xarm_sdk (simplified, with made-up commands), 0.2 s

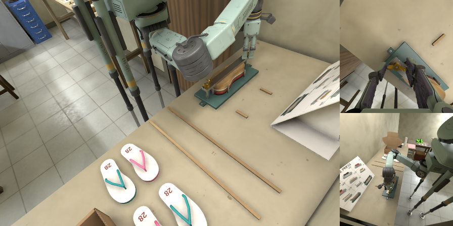R 518 245 103, 0 0 -100, 69 -72 0, 49. Base. Camera 917 -437 632, -57 33 -76, 66 74 -17
arm.set_servo_cartesian([518.3, 244.6, 102.7, -179.7, -0.2, 43.5])
arm.set_gripper_position(345)
base.move(0.0, 0.0, 0.0)

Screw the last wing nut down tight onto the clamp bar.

arm.set_servo_cartesian([517.2, 245.0, 102.8, -180.3, -0.3, 71.7])
base.move(-0.2, -0.1, 0.0)
